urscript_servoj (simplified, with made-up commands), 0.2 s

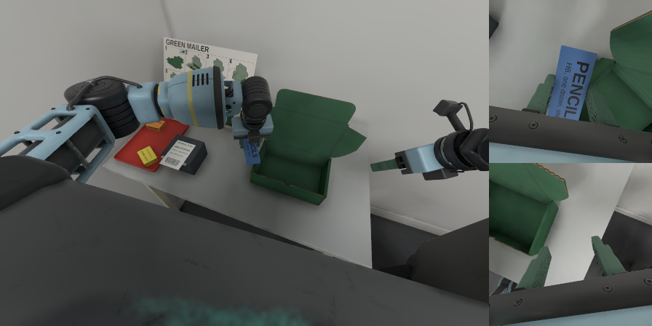R joints 132 62 -117 120 81 -56 31, 492 -259 202, 38 21 -90, 50 -87 1, 60. L joints 99 25 -88 93 68 -89 92, 535 111 115, 18 9 -98, 41 -91 -1, 45. Torso joints 458. Base. Head 16 55. Camera 151 20 564, 55 16 -82, 28 -96 0
right: servoj([2.2996, 1.0856, -2.0458, 2.1027, 1.4157, -0.9720, 0.5357])
right: rq_move(116)
left: servoj([1.7293, 0.4373, -1.5394, 1.6220, 1.1892, -1.5459, 1.6138])
left: rq_move(150)
set_torso([0.458])
set_base([0.000, 0.000, 0.0000])
set_head([0.2800, 0.9589])

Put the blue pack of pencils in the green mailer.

right: servoj([2.3008, 1.0868, -2.0450, 2.1027, 1.4166, -0.9719, 0.5341])
left: servoj([1.7377, 0.2875, -1.5468, 1.5326, 1.1900, -1.5238, 1.5197])
left: rq_move(157)
set_base([0.000, 0.000, -0.0005])
